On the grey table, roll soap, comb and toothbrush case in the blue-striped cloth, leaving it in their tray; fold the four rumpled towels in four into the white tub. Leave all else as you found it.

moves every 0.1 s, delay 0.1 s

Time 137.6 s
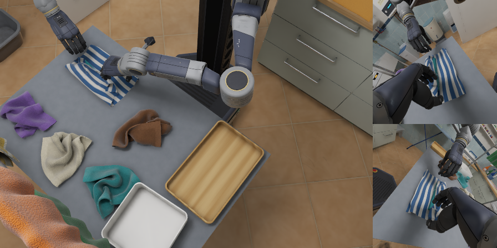C568 R394757435502600497567496426046t515516624i521577625m504577625r487578622l472580610e408740512 L438757400497600501587504450046t515484624i521423625m504423626r487422621l473420609e533697356

R501500499t500505500i500496500m500496500r500496500l501497500 L499499500t500495500i500504500m500505500r500504500l500505500
R501500492499499501500t500513500i500488500m500488500r500488500l501490500 L492499497499500501500t500487500i500512500m500513500r500512500l500513500
R500500483498499503500m500488500r500488500l500490500 L484500493497500502500i500512500r500512500
R499501477497499504500t501505499i500498500m500499500r500494500 L479501491496500502500t500496499i500502499m500501499r500506500l500505500
R498502475496499504500t502515496i499493498m500497499r500497500l500496500 L478501490496500503500t501486496i500507498m500504498r500503500l500502500
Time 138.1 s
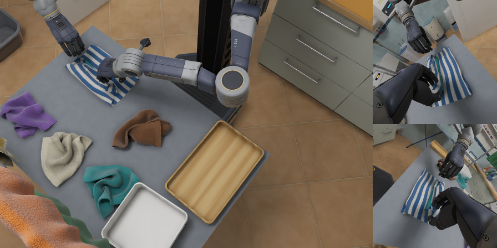C568 R394757430500600495568497427024t515527624i521567625m504566625r487567622l472570610e407740509 L433757397495600499587503450023t515472624i521434625m504434626r487434621l472432609e530698356

R498501475496499504500t500503499i500498499 L477501490496500503500t500501500i500501500m500501500
R499500476497499504500t501513496i500491498m500493498 L478501490495500503500t501490497i500507499m500506499e481500506
R499502479497499503500t502520492i500488497m500492498 L481503490496500502500t502481493i499511497m500507498e485498505
R499504482497499502500t500496502i500503501m500501501 L484504491497500502500t500503502i500499501m500500501e487502505
R498507487498500502500t500501501i500501501m500499501 L489506493498500502500t500503502i500499501m500500501
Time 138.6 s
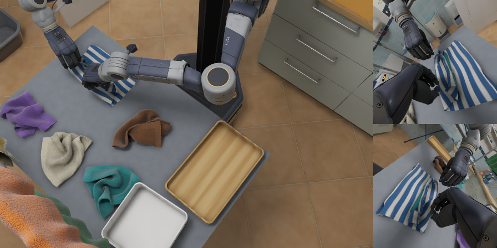C568 R392759417494599489570497429000t517546619i521557623m504560623r487565622l473567610e405738502 L421759391491599491586503450000t516456619i520443623m504440623r487435622l472433609e521698359

R498509492t498484505i500506502m500504502 L494508495t499514504i501494502m500496501
R498510495 L497510495t499507502m500498500
R499510496i500503501 L498510496i500497501
R501509499 L500510500
R503507503 L503507503
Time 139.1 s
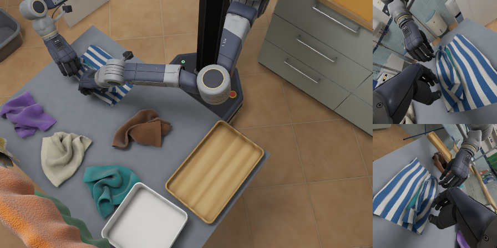C568 R391764413493599488570497429019t515530624i521564625m504564625r487565622l473567610e405739499 L417764388490599490586504450019t515470624i521436625m504436625r487435622l472433609e518702361

R505504506 L506504506
R507501508 L507501507
R508500508 L508500508
R508500508 L507500508
R507500508e502502507 L507500508e501495499
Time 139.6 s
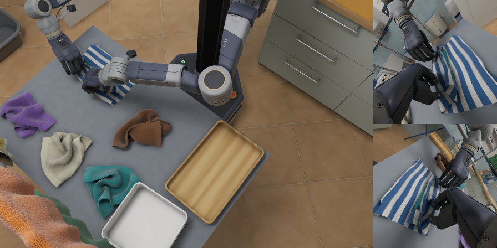C568 R393766416493599488570497429020t515529624i521564625m504564625r487565622l473567610e408742502 L420766392490599490586504450020t515470625i521435626m504436625r487435622l472433609e520703360

R507499508e502501507 L507500508
R507499508 L508499508
R507500508 L508499508
R507500507 L507500508
R507500507 L506501508
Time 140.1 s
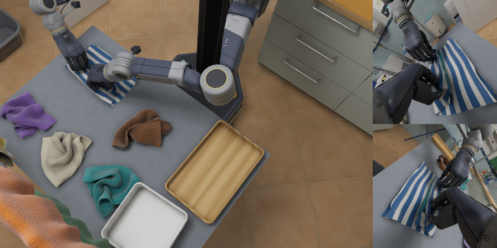C568 R397766420493599488570497429020t515529624i521564625m504564625r487565622l473567610e410744506 L423766396490599490586504450020t515470625i521435626m504436625r487435622l472433609e521701359

R507500508 L506501507
R506501508 L507501507
R506501507 L507501507
R506501506 L507501507
R507502507 L506501507
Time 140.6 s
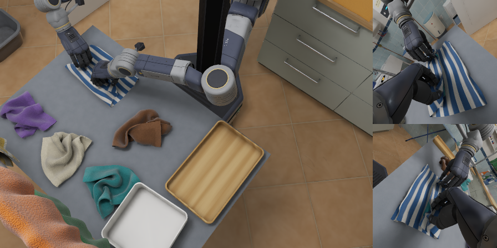C568 R399767424493599488570497429020t515529624i521564625m504564625r487565622l473567610e414746508 L426767400490599490586504450020t515470625i521435626m504436625r487435622l472433609e522700359

R507502507 L506502507
R506502507 L506503507
R506502507 L507503507e499497500
R506503506 L507502507e499496500
R506503506 L506502507
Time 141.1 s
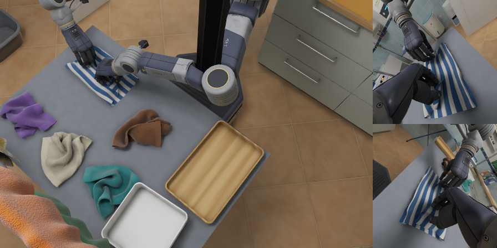C568 R402768428493599488570497429020t515529624i521564625m504564625r487565622l473567610e417749511 L429768403490599490586504450020t515470625i521435626m504436625r487435622l472433609e522700359

R506503507 L506503507
R506502506 L505503506
R504501504 L504501504
hold
hold
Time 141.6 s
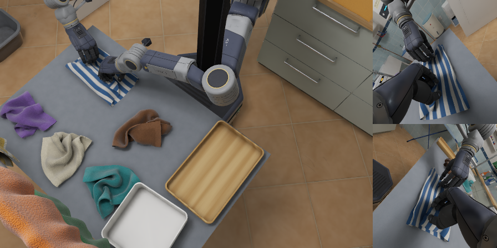C568 R404770430493599488570497429020t515529624i521564625m504564625r487565622l473567610e421751513 L431770406490599490586504450020t515470625i521435626m504436625r487435622l472433609e523700359

R501499500
R501498500t500496500i500504500m500504500r500504500l500504500 Lt500504500i500497500m500496500r500496500l500496500
R501494504500503500500t500492500i500508500m500508500r500508500l500508500 L505495501500496500500t500508500i500492500m500492500r500492500l500492500
R502490507500507499500 L509490503500492499500
R503489508500512499500e506502507 L511489504501488499500
R503491508501514499500 L510492503502486500500
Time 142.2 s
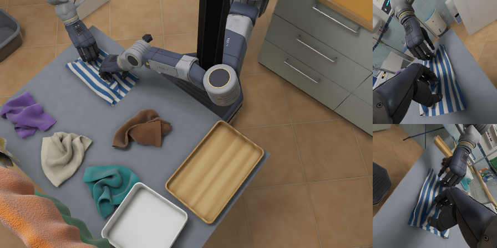C568 R405767432493599489565496424034t514522624i521571625m504571626r487572622l473575610e422751514 L433767407492599490590503457034t515478625i521428626m504429625r487428622l472426609e524698358

R502494506501515498500 L508495503502485500500
R502497504500516498500 L507497503502484500500
R502498504500516498500 L506498502502484500500e500508501
R502498504501516498500 L506499502502484500500e498508502
R503498504501516498500 L506499502501484500500
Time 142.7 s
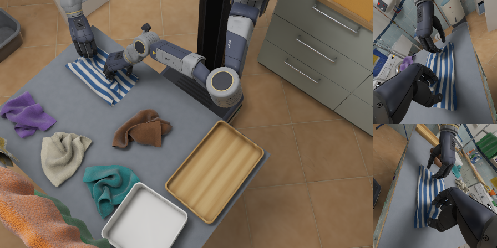C568 R405765435493599492539495408036t514521624i521572625m504572626r487573622l473575610e429755516 L437765408495600492599504485035t515478625i521428626m504428625r487427622l472425609e525701358

R503499504500515499500 L506498503502484500500
R502499504500515499500 L506498502502484500500
R502498504501516498500 L506499502501484500500
R502498504501516498500 L506499502501484500500
R502499504500516498500 L506499503502485500500e492506504
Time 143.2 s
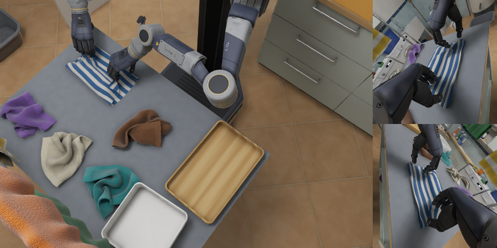C568 R406764437495600495510495401036t514521624i521572625m504572626r487573622l473575610e438759515 L440765409497600494599504516035t515478625i521428626m504428625r487427622l472425609e523707360

R502499504500516498500 L506499502502485500500e492505504
R503499504501515498500 L506499501502484500500e491506505
R503499504501515499500 L506499503502484500500
R502498504501516499500 L506499502501484500500
R502498504500516498500 L506498502501484500500
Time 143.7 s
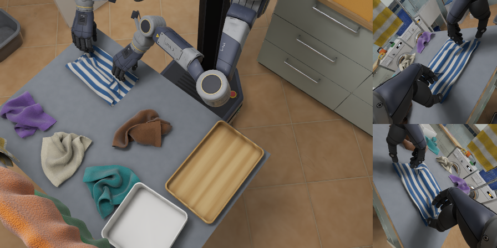C568 R407764439497600497480496402036t514521624i521572625m504572626r487573622l473575610e448763511 L443764410498600497589503545035t515478625i521428626m504428625r487427622l472425609e519711362

R502499504500514498500 L505499502502486500500
R502499503501509499500 L504499502501491500500
L502499500
hold
hold
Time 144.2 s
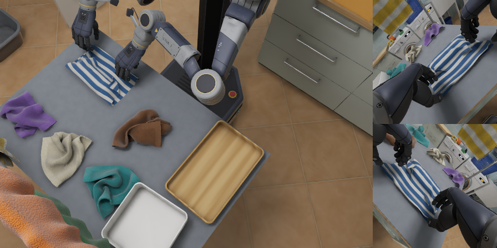C568 R407764441499600498463498407036t514521624i521572625m504572626r487573622l473575610e453765508 L444764411498600498580503560035t515478625i521428626m504428625r487427622l472425609e515714365

hold
hold
R505503498499496500500t501502500i500499500m500499500r500496500l500496500 L498502505500505500500t500496499i500502499r500502500l500502500
R510505496499492500500t501506499i500497499m500498499 L495505509500509500500t501491499i500504499m500501500e498497500
R512506496500490500500t501501500i500499500m500499500 L494506510500510500500t500497500i500501500m501500500
R511506496500490500500t500504500i500498500m500498500e510502491 L494506509500509500500t500495499i500502500m500501500
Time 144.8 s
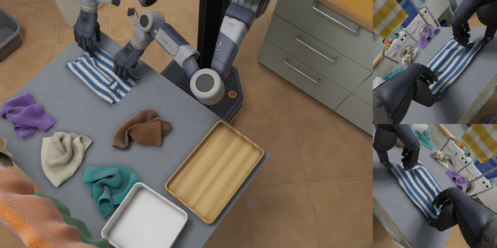C568 R410765439499600497471497404031t515525624i521570625m504571625r487569622l472572610e455766507 L442765413498600499585502552028t515473624i521430625m504428625r487429622l472427609e515714365

R509507496500492500500t500500501m500498500e515502486 L495507508500508501500t500504500i500500501m500502500
R507508497500495500500t500502500i500499500m500499500e516502486 L497507506500506501500
R505508499500497500500t500506499i500497500m500498500 L499508504500504500500t500504501
R503508500t500499500i500499500m500499500 L500509502
R502508500t500498500 L501508501
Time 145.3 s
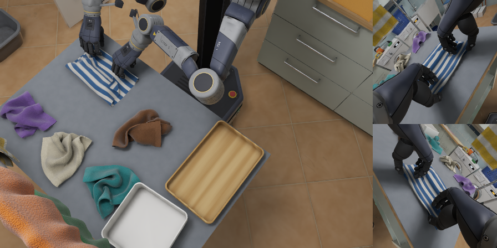C568 R413770438500600497481497402025t515529624i521568625m504568625r487569622l472571610e463767500 L440770416498600499591502542031t515476624i521430626m504430625r487429622l472427609e514714366

R501508501 L501508500
R501508501 L501508500
R501507501e510500493 L501507500
R501504500
L501501501
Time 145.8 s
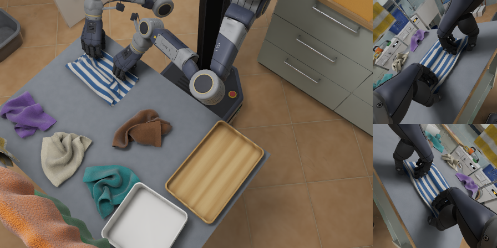C568 R413774438500600497481497402028t515525624i521568625m504568625r487569622l472571610e471767494 L440774416498600499591503542031t515476624i521430626m504430625r487429622l472427609e515717366

hold
hold
Rt500503500i500497500m500496500r500495500l500496500 Lt500496500i500506499m500503500r500504500l500504500
Ri500496500m500495500l500495500 Lt500495500i500507499m500504500r500505500l500505500
Rt500504500i500496500m500495500r500495500l500495500 Li500506500m500504500r500505500l500505500
Rt500504500i500496500m500495500r500495500l500494499 Lt501494499i500504500m500504500r500505500l500505500
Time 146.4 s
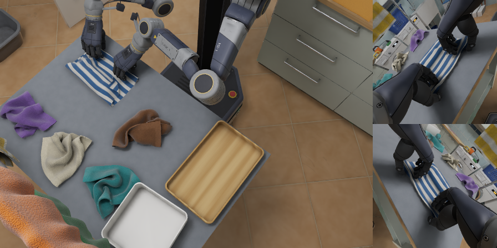C568 R413774438500600497481497402025t515526624i521566625m504565625r487565622l472568610e470767494 L440774416498600499591502542026t514475625i521435625m504433625r487433622l472431609e515717366

Rt500504500i500496500m500495500r500495500l500494499 Lt501494499i500504500m500504500r500505500l500505500
Rt500505500i500496500m500495500r500494500l500494500 Lt500495500i500505500m500504500r500505500l500505500
Rt500505500i500495500m500495500r500494500l500495500 Lt500497500i500505500m500504500r500505500l501505500
Rt500506500i500495500m500495500r500494500l500495500 Lt500497500i500506500m500504500r500505500l501505500
Rt500507500i500495500m500495500r500494500l500495500 Lt500496500i500507499m500504500r500505500l500505500
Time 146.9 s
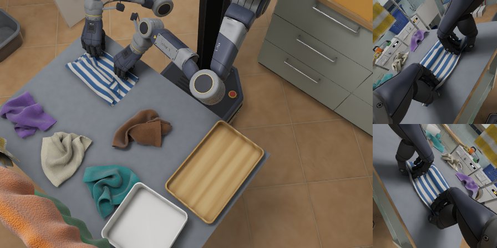C568 R413774438500600497481497402015t515529625i521560625m504558625r487557622l472559609e470767494 L440774416498600499591503542014t515468624i521440626m504439625r487440622l472438609e515717366

Rt500507500i500495500m500494500r500494500l500495500 Lt500496500i500508499m500505500r500505500l500505500
Rt500508499i500495500m500494500r500494500l501495500 Lt500496500i500508499m500505500r500505500l500505500
Rt500509499i500494500m500494500l501495500 Lt500496500i500507499m500505500r500505500l500505500
Rt500508499i500494499 Lt500496500i500501499m500505500r500505500l500505500
Rt500506500i500494499m500499500 Lt500495500m500505500r500505500l500505500
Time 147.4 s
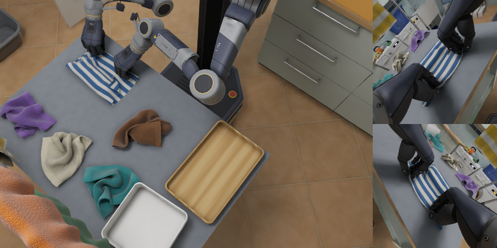C568 R413774438500600497481497402000t515537625i521552626m504549626r487548622l472551609e470767494 L440774416497600499591503542001t515463624i521447626m504446625r487448622l472446609e515717366

Rt500508499l500499500 Lt500495500m500505500
R501502502500500500500t501508498m500497499 Lt500495500m500505500
Rt501512496i499493498m501495498 Lt500494500m500501500
R500502501t501514495i499492497 Lt500493499
Rm501495498 Lt500494498i499504499m500504499
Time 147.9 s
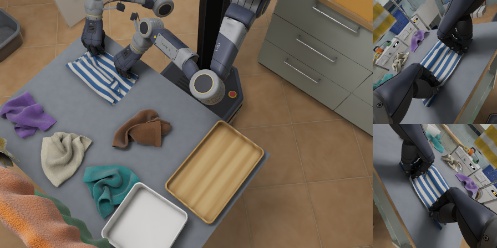C568 R413774438499600497482497402000t515538626i522550626m504549626r487547622l473549609e471767494 L440773416497600499591503542000t515459626i521445626m504450626r487453622l472451609e515717366

Lt500488496i499509498m501506498
Lt501486495i499510497m501507497
hold
hold
hold
R500499501 L502499501
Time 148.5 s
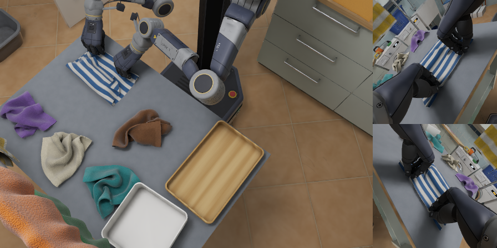C568 R413774438499600497482497402000t515538625i522550626m504549626r487547622l473549609e471767494 L440773416497600498591503542000t516459626i521445626m504450626r487453622l472451609e514717366

R500496501 L502497500
R500494500 L501494500
R501492500 L500492500
R501492500 L500492500
R500492500 L500493499
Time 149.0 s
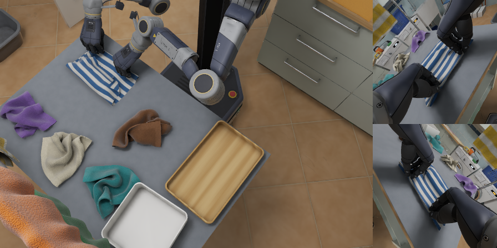C568 R413771438500600497481497402000t515538625i522550626m504549626r487547622l473549609e467767497 L440771416498600499591503542000t516458625i521445626m504451626r487453622l472451609e514716366

R500493499 L500493498e500494498
R500493499 L499492498e499493498
R499493499 L499493498e500495498
R499493499 L499494498e501497498
R499493498 L499493498e501496498
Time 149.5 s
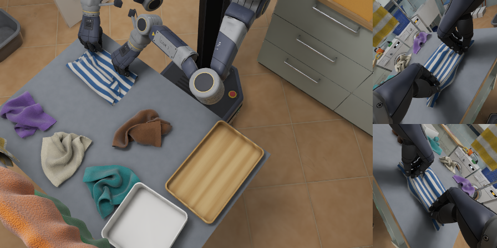C568 R412767437500600497481497402000t515538625i522550626m504549626r487547622l473549609e459767502 L439767415498600499591502542000t516458625i521445626m504451626r487453622l472451609e514714365

R499493498 L499493497
R499494498e484497509 L499493497
R499494498 L499494498
L500496499
R501498500
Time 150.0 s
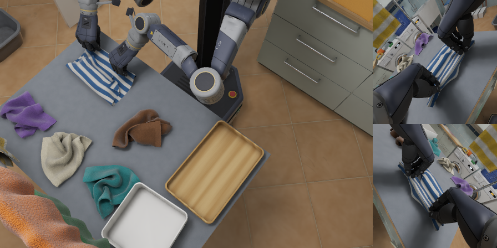C568 R411764436500600497481497402000t515538625i522550626m504549626r487547622l473549609e451765506 L438764413498600499591502542000t516458625i521445626m504451626r487453622l472451609e514712365

hold
hold
hold
hold
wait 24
R499497499 L499497498
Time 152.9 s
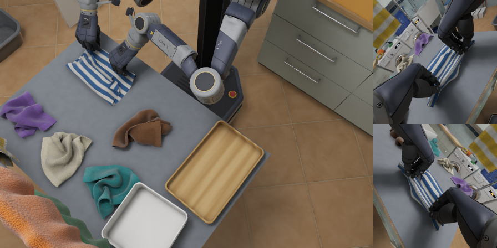C568 R411764435500600497481497402000t515538625i522550626m504549626r487547622l473549609e450765506 L438764413498600499591502542000t516458625i521445626m504451626r487453622l472451609e514712365

R497495496501500500500 L496494495501500500500
R496493495 L495493493501500499500
R496493494501500500500 L495493492
R496493493501500500500 L495493492500500499500
R495493493 L495493492
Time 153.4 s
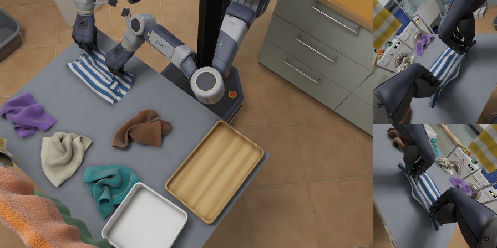C568 R409761433500600499481499402000t515538625i522550626m504548626r487547622l473549609e442762508 L435761410499600500591501542000t516458625i521445626m504451626r487453622l472451609e514710364

R495494493501500500500 L495494492500500499500e500493498
R495495492 L494494491501500499500e500492498
R494495492501499500500 L494495492501501499500
R494496492501499500500 L494496491
R494497491 L494497491
